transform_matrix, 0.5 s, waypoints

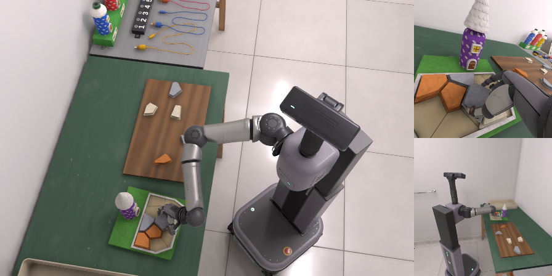R 566 -190 966, 48 -4 -88, -8 -100 0, 34, tips 13 8 104, 13 72 105, 5 37 53, -8 36 47. Base. Camera 700 300 2614, -26 -37 -89, -80 60 -1
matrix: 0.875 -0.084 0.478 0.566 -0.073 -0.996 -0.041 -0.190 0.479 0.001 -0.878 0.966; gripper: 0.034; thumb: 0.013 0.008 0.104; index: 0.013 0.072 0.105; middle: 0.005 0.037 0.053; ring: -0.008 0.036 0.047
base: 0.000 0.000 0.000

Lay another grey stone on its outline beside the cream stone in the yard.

matrix: 0.879 -0.090 0.468 0.565 -0.078 -0.996 -0.045 -0.190 0.470 0.003 -0.883 0.949; gripper: 0.019; thumb: 0.013 0.017 0.104; index: 0.013 0.062 0.105
